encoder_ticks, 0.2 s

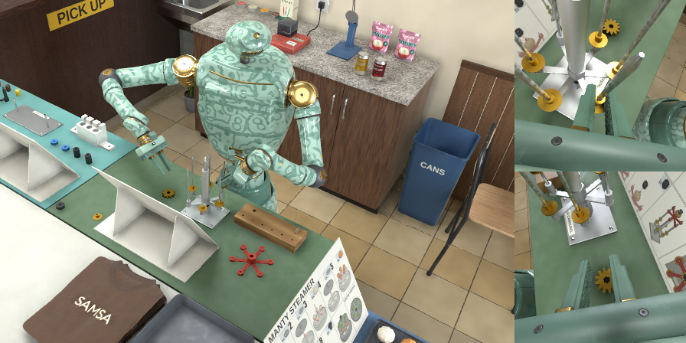R joints 68 73 -71 127 106 -51 -11, 433 -186 128, 25 65 -72, 94 -35 1, 24. L joints 40 23 -29 120 106 -113 10, 429 44 136, 4 -69 -73, -100 -7 1, 13. Torso joints 280. Base. Camera 1768 511 1356, -75 -19 -63, -29 95 6
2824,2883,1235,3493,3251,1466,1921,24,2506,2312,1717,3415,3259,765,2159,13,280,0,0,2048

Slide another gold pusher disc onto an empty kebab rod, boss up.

2823,2882,1234,3493,3251,1467,1921,24,2455,2298,1725,3400,3210,780,2103,0,280,0,0,2048
